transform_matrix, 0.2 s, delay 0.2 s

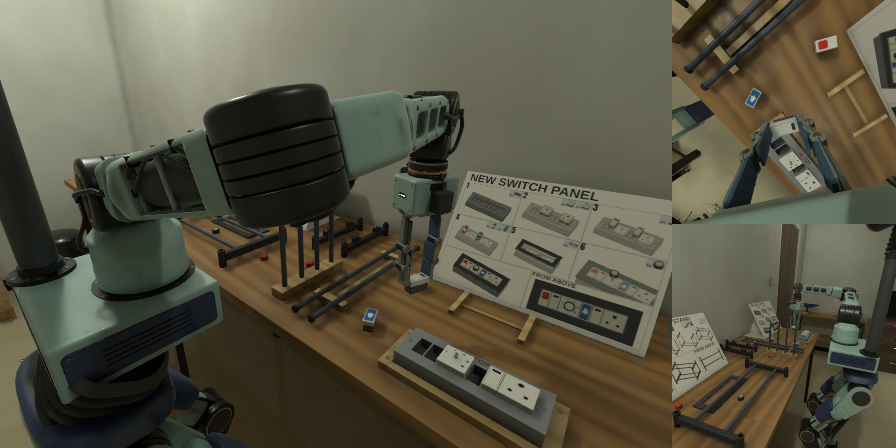R 386 -307 142, 0 0 -100, 93 -38 0, 44. Base. Camera -124 -544 445, 71 61 -36, 65 -76 1
matrix: 0.376 0.927 0.000 0.386 0.927 -0.376 0.002 -0.307 0.002 -0.001 -1.000 0.142; gripper: 0.044
base: 0.000 0.000 0.000

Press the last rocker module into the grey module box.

matrix: 0.027 1.000 -0.009 0.321 1.000 -0.027 0.003 -0.377 0.003 -0.009 -1.000 0.117; gripper: 0.033
